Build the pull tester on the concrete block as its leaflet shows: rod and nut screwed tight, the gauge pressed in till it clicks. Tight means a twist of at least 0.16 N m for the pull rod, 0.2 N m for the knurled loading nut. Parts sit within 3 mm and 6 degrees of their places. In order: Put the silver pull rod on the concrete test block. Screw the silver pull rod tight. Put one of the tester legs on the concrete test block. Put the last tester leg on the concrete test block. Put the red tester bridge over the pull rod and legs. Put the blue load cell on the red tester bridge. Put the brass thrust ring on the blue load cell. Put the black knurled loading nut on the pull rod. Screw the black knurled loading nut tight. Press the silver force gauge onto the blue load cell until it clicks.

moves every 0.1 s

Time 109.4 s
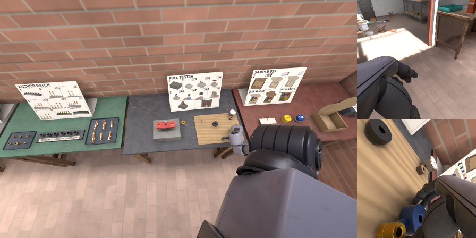C563 R610736334542591493518500598061t515510624i524585625m505586625r486586622l465582611e617629271 L445693172451586515518493598096t515512623i526395624m505394625r484394622l460398603e533640134 E441563

hold
Rt500502500i500498500m500499500r500498500l499505498
Rt500505500i500495500m500495500r500495500l500502498
hold
Rt500505500i500495500m500495500r500495500
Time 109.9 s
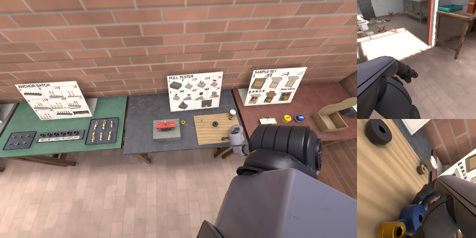C563 R610736334541591493518500598053t515513624i524581625m505582625r486582622l464583610e617629271 L445693172451586515518493598096t515512623i526395624m505394625r484394622l460398603e533640134 E441563

Rt500504500i500495500m500495500r500495500l500498499
Rt500504500i500495500m500495500r500495500l501495500
Rt500504500i500501500m500499500r500495500l501494500
Rt500504500i500501500m500501500r500495500l501494500
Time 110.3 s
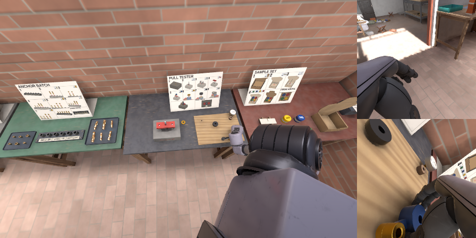C563 R610736334542591493518500598046t515516624i523578625m505578626r487576622l465579609e617629271 L445693172451586515518493598096t515512623i526395624m505394625r484394622l460398603e533640134 E441563

Rt501514498i499492499m500495499l501494500
Rt502529493i499482497m500489498
Rt504541485i498475494m500485496
R500497501
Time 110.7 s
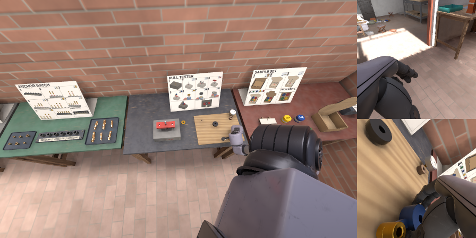C563 R610736334541591493518500598042t515520624i523577625m505578626r487572622l466573609e617629271 L445693172451586515518493598096t515512623i526395624m505394625r484394622l460398603e533640134 E441563

R500494501t504541484i498475493m500484495r500497500l501497500
R501487501i498474493
R500481501t505540484
R500474501m500483495r500494499
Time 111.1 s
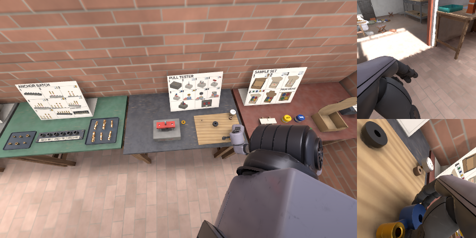C563 R610732334541591493518500598042t514521624i523577625m505578625r487571622l467571609e621626272 L445693172451586515518493598096t515512623i526395624m505394625r484394622l460398603e533640134 E441563

R500472501
R500477500
R500484500r500498499
R499492500
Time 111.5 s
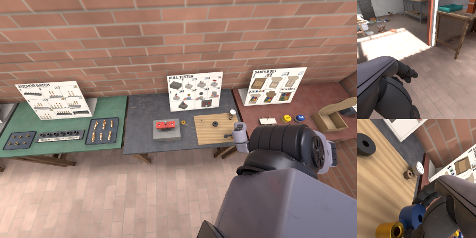C563 R610722334541591493518500598042t515521624i523577625m505578625r487569622l467570609e626618275 L445693172451586515518493598096t515512623i526395624m505394625r484394622l460398603e533640134 E441563

hold
Rr500496499
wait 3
R501499501
hold
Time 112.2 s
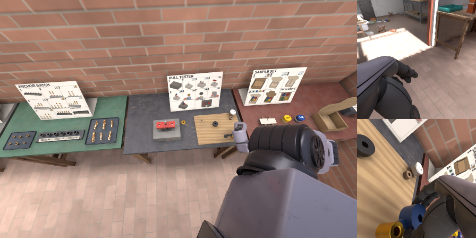C563 R610722334542591493518500598042t515520624i523577625m505578625r487569621l467570609e627618275 L445693172451586515518493598096t515512623i526395624m505394625r484394622l460398603e533640134 E441563

R501498501
R500498501
hold
hold
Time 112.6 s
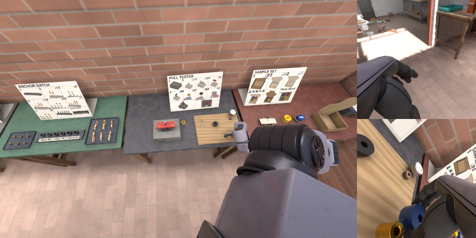C563 R610722334542591493518500598042t515521624i523577625m505578625r487569621l467570609e627618275 L445693172451586515518493598096t515512623i526395624m505394625r484394622l460398603e533640134 E441563

B503498505
B512493519
B524487537
B533483551
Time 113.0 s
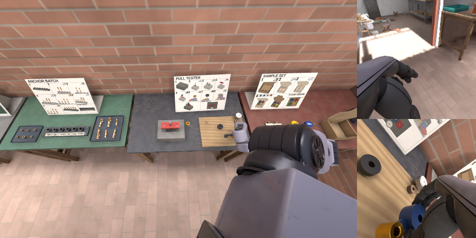C563 R608720340542591494516500599042t515520624i523577625m505578625r487569621l467570609e627616278 L445692174451586515516493598096t515512623i526395624m505394625r484394622l460398603e533638136 E441563

B536481555
B531483549
B521489533
hold
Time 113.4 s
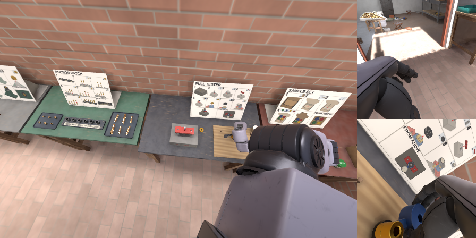C563 R606721339542591493516500599042t515521624i523577625m505578625r487569621l467570609e624618279 L442693174450586515517492598096t515512623i526395624m505394625r484394622l460398603e531640136 E441563

hold
hold
hold
hold
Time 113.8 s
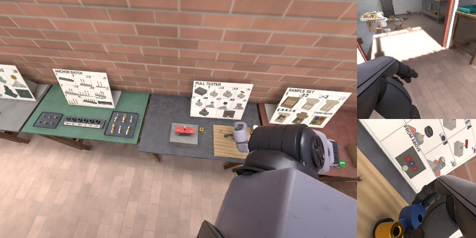C563 R607721338542591493517500599042t515520624i523577625m505578625r487568621l467570609e624617279 L443693173451586515517493598096t515512623i526395624m505394625r484394622l460398603e531639136 E441563

hold
hold
Rr500498500
hold
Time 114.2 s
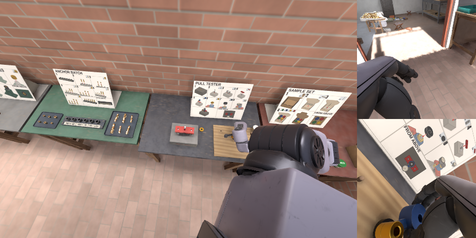C563 R607721338542591493517500599042t515521624i523577625m505578625r487569622l467570609e624617279 L443693173451586515517493598096t515512623i526395624m505394625r484394622l460398603e531640136 E441563

hold
R494498500500499500500
R486495500500498500500r500499500
R469489499500495501500
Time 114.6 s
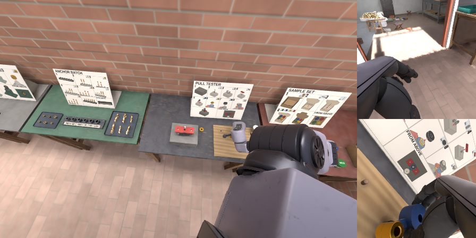C563 R604721338542591494515500599042t515521624i523577625m505578625r487569622l467570609e623618278 L443693173451586515517493598096t515512623i526395624m505394625r484394622l460398603e531640136 E441563

R454482498500492501500
R444477498500489501500
R442473498500487501500
R444472498500486502500
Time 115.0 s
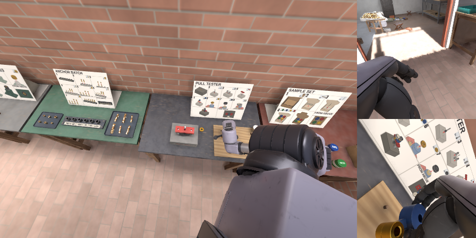C563 R584713337541591500501500600042t515521624i523577625m505578625r487569622l467570609e621622275 L443693173450586515517493598096t515512623i526395624m505394625r484394622l460398603e531640136 E441563

R442470498499484502500
R441471497499483502500
R443471498500483502500
R443471498499483502500
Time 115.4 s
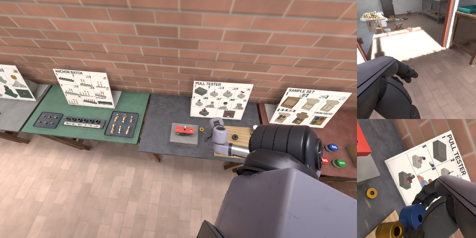C563 R557699336537592510475500597042t515521624i523577625m505578625r487569622l467570609e615629270 L443693173450586515517493598096t515512623i526395624m505394625r484394622l460398603e531640136 E441563

R443470498499483502500
R443472498499484502500
R441472497499484502500
R441474498499486501500
